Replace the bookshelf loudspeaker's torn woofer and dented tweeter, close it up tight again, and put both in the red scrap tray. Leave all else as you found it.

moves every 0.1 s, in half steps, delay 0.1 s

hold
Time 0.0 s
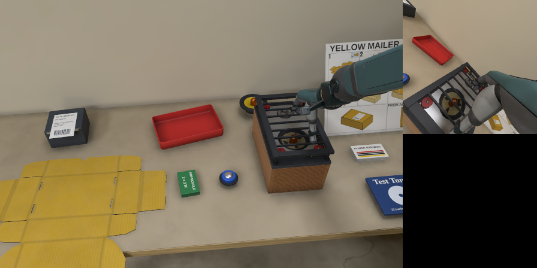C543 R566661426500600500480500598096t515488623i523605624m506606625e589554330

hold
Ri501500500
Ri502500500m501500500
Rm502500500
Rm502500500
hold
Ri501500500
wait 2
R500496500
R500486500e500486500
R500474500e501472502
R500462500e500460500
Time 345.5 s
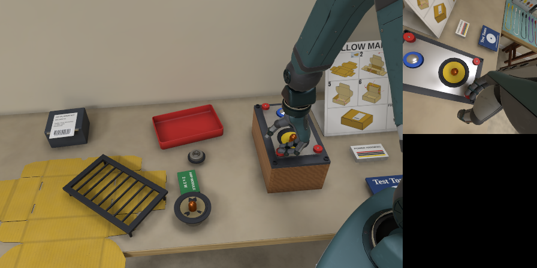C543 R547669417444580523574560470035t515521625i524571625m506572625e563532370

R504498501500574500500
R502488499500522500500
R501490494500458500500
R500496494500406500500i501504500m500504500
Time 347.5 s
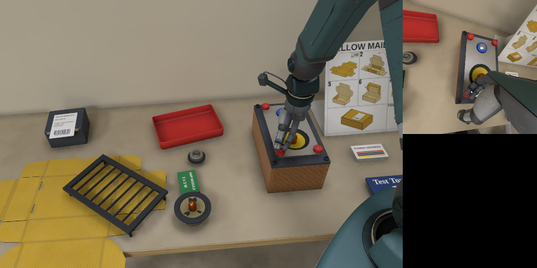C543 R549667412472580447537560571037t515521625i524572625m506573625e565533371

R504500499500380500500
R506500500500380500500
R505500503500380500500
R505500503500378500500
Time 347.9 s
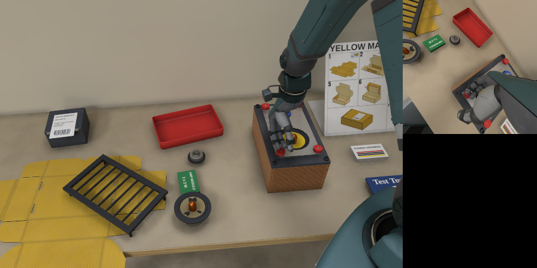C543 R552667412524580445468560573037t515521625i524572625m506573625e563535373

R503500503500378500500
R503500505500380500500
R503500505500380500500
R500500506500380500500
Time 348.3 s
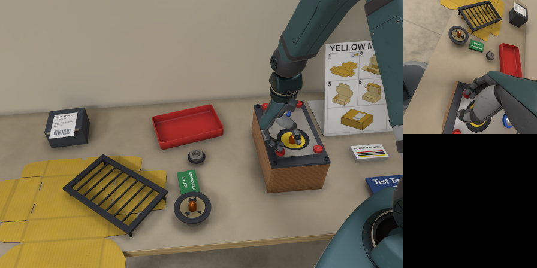C543 R554667414556580478426560529037t515521625i524572625m506573625e560535372

R499500506500380500500
R499500506500380500500
R497500503500380500500
R495500503500380500500
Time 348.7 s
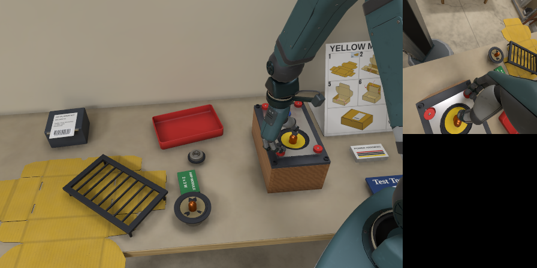C543 R554667418549580536435560453037t515521625i524572625m506573625e559533370

R495502503500380500500
R495506503498388500500
R497514503500428500500
R499522504500482500500
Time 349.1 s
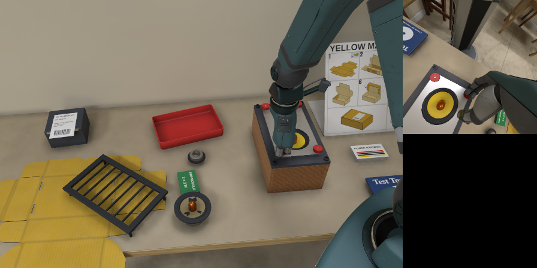C543 R551668419504580560494560420037t515521625i524572625m506573625e560532369

R501516502500546500500
R505510503500594500500
R505508503500618500500i500504501
R508508502502624500500m501504502
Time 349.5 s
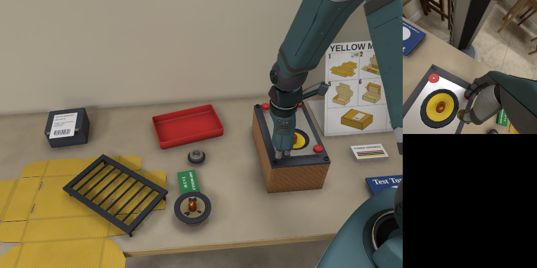C543 R552670419518580557477560423033t515521625i524569624m506569624e559534371

R506508500502624500500i500505501m501505502
R507508498500624500500i500506502m500506503
R505508497500624500500
R505508495500624500500i501507502m500507503
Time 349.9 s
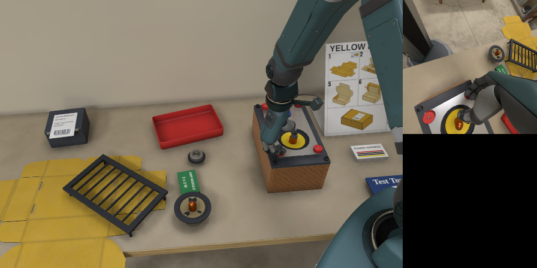C543 R554670417556580522426560470033t515521625i523569625m506569624e559536372

R503508495500622500500m500507502
R501510494500624500500i501508501m500507502
R500510494500624500500m500508502
R500510494500624500500i501509501
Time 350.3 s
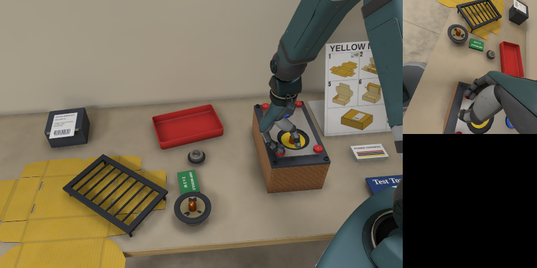C543 R554669413553580471430560539034t515521625i523569626m506570625e561537374

R497510495500624500500i501510501m500509502
R497510495498624500500
R497510497498624500500i502511501
R494510499498624500500i502511500m500510502
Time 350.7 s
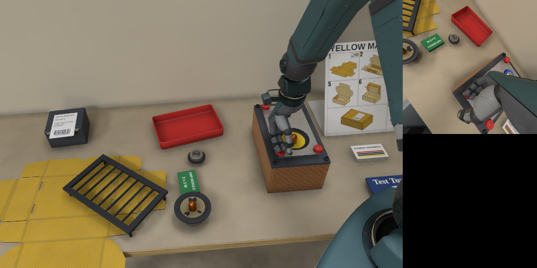C543 R551669412510580441487560579034t515521625i523570625m507571625e563536374

R494510500498624500500
R495510503498624500500i502512501
R495510505498624500500m500511503
R497510505498624500500
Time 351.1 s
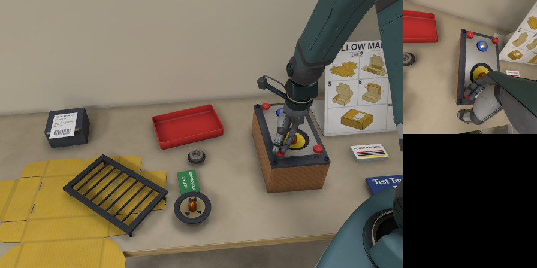C543 R548670413460580456553560560035t515521625i524571624m507570624e565534372

R499510506498622500500
R499510506498622500500i501512501m500512503
R500510506498624500500
R500510506498624500500
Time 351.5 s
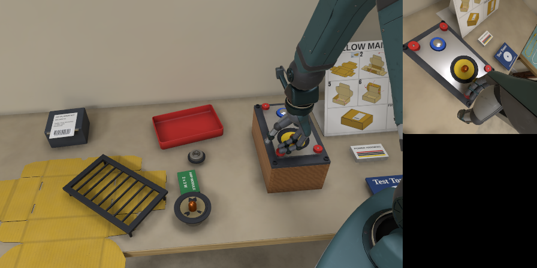C543 R547669416440580504580560496035t515521625i524571625m506571625e564533370

R503510505498624500500i502512502m500512503
R503508505500614500500m500512503
R504498501500574500500
R503488497
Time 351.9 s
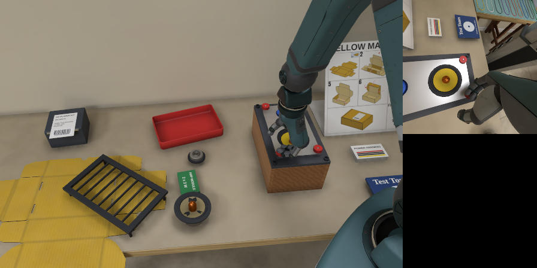C543 R548669419464580548548560436036t515521625i524572625m506573625e561532369

R503490497
R500496498500502500500i501504500m500503501
R500500500i500500499m500499500
Ri499497499m500496499
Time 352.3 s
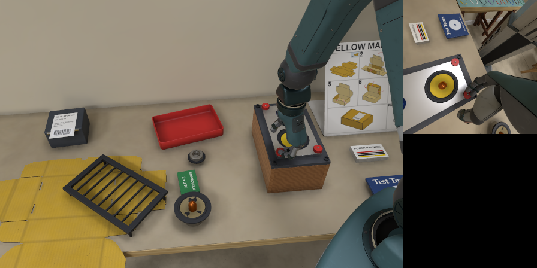C543 R549667419470580552540560431046t515521625i525582627m506582628e562531368

R500500500500492500500i499494500m500495499
R499500498500450500500i499492500m500493498
R497500497500406500500m500494499
R497500497500386500500m500496499
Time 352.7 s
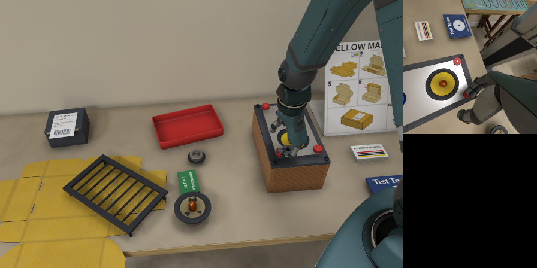C543 R548667418462580547550560438041t515521625i524576626m506577627e562531368

R499500496500380500500i500498499m500498499
R500500494500380500500
R500500494500380500500
R499500496500380500500
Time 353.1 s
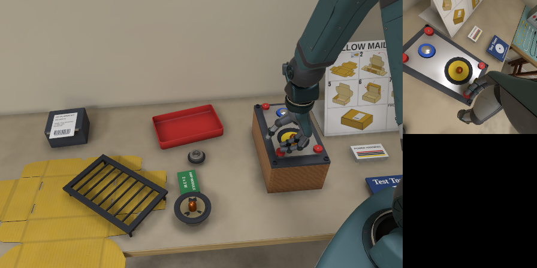C543 R547667416440580502580560497036t515521625i524572625m506573625e565531369

R501500496500380500500
R505500495500378500500
R505500495502378500500
R505500497502380500500
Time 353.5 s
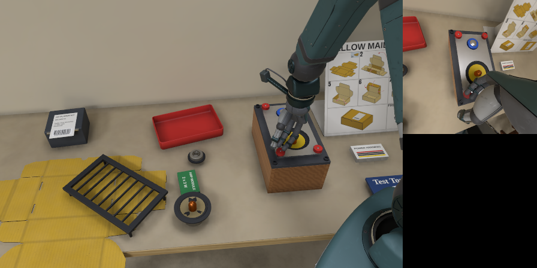C543 R548667413461580454552560561036t515521625i524572625m506572625e565533371

R505500497500380500500
R506500500500380500500
R506500501500380500500
R503500503500380500500
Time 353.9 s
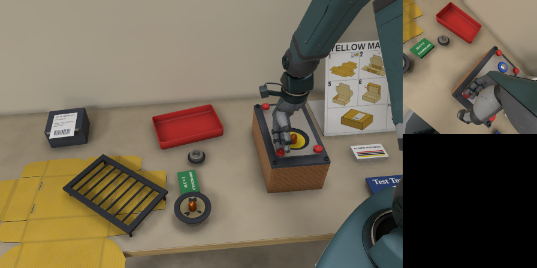C543 R551667412511580441485560579036t515521625i524572625m506572625e564535372

R503500503500380500500
R503500503500380500500
R503500505500380500500
R503500505500380500500
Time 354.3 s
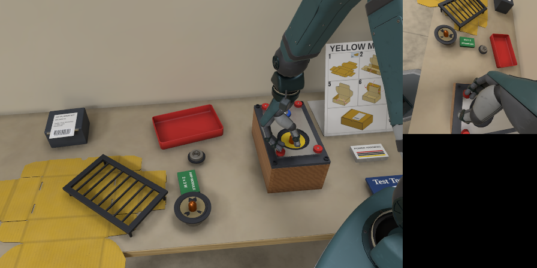C543 R554667414553580472430560538036t515521625i524572625m506572625e561535372

R501502504500380500500
R499504506500380500500
R499506506498388500500
R501514504498428500500
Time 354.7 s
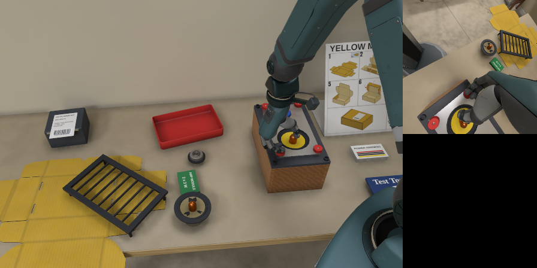C543 R554668417555580524426560469036t515521625i524572625m506572625e559534371

R503520505500482500500
R504514501500546500500
R505508497500594500500i500502501
R505508497500618500500i500503501m500503502
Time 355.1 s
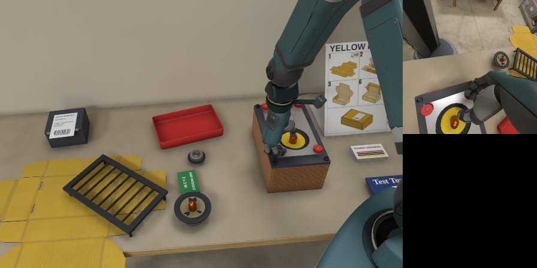C543 R554670417550580533433560456034t515521625i524570624m506570624e559535372

R505508495500622500500i500504501m500504502
R503508495500624500500i500505501
R501508494500624500500i500506501m500505502
R501508494500624500500m500506503
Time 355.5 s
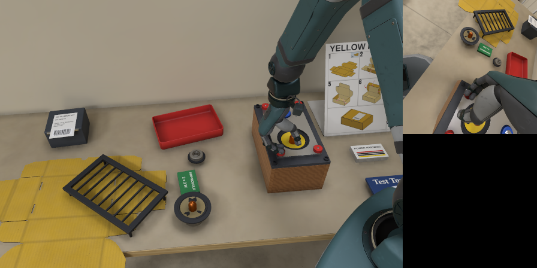C543 R554670414558580483423560522033t515521625i524569625m506569624e560537374

R500508494500624500500i500507502
R497508495500626500500i500508502m500507503
R497510495498624500500m501508502
R497512497498624500500i501509501
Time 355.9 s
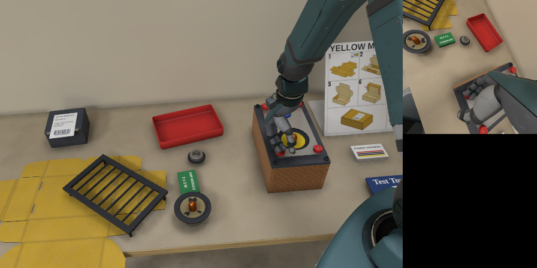C543 R552670412523580445469559574033t515521625i523569625m506570625e563536374

R495512497498624500500i501510501m501509502
R494512499498624500500i501511501
R494514500498624500500i501512501m500510503
R493514502498624500500m500511503
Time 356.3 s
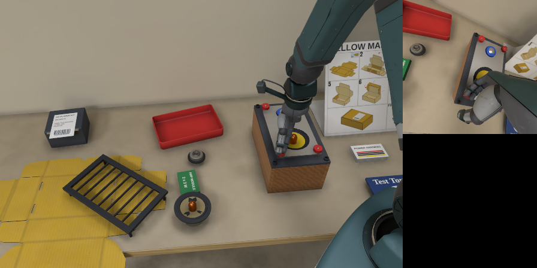C543 R549670412471580448538559571033t515521625i523569625m506569624e565535373

R493514502496624499500i501513501
R495514505496624499500i502514501m501513503
R497514505498622500500i502514501
R497516505498622500500m501513504
